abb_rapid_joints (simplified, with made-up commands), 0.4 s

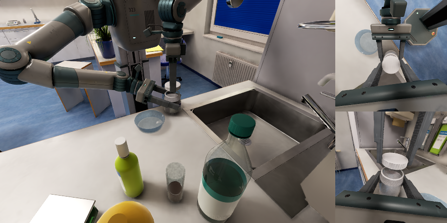R joints 66 58 -104 129 -26 -32 -87, 567 -109 956, 67 67 -31, 71 -71 0, 74. L joints 112 -3 -114 88 -66 67 135, 553 -122 1034, 0 0 -100, -81 59 0, 62. Torso joints 753. Camera 1010 -472 1326, -66 46 -60, 59 81 -2
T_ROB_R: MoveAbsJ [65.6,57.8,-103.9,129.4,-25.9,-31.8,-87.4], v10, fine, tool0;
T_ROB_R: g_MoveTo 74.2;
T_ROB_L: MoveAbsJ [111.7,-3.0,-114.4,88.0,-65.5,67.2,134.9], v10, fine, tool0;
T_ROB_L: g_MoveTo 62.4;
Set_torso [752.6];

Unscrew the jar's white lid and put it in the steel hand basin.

T_ROB_R: MoveAbsJ [69.5,58.4,-105.0,131.7,-21.6,-32.7,-89.1], v50, fine, tool0;
T_ROB_R: g_MoveTo 67.1;
T_ROB_L: MoveAbsJ [111.5,4.9,-114.7,90.0,-67.1,68.9,123.9], v200, fine, tool0;
T_ROB_L: g_MoveTo 54.6;
